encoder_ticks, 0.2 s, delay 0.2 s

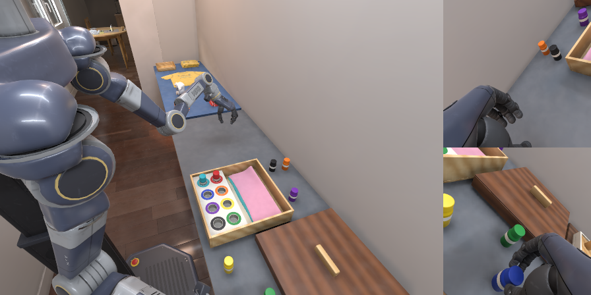R joints -31 -15 76 92 46 -69 -61, 325 -414 59, 0 -1 -100, 99 16 0, 22, tips 15 29 124, 24 66 125, 6 65 125, -10 41 58, -22 41 53. L joints 3 45 45 65 4 -85 -68, 587 352 178, 0 0 -100, -90 44 0, 36, tips 15 -22 124, 21 -72 125, 4 -72 125, -13 -72 122, -27 -74 109. Torso joints 723. Base. Camera 212 -505 750, 29 72 -63, 93 -38 -1
1700,1880,2917,3099,2571,1268,1350,22,15,29,124,24,66,125,6,65,125,-10,41,58,-22,41,53,2083,2562,2556,2786,2093,1079,1278,36,15,-22,124,21,-72,125,4,-72,125,-13,-72,122,-27,-74,109,723,0,0,2048

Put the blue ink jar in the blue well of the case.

1675,1879,2956,3164,2562,1207,1391,7,16,41,121,23,59,124,6,58,122,-10,41,57,-22,42,51,2083,2562,2556,2786,2093,1079,1278,36,15,-22,124,21,-72,125,4,-72,125,-13,-72,122,-27,-74,109,723,0,0,2048
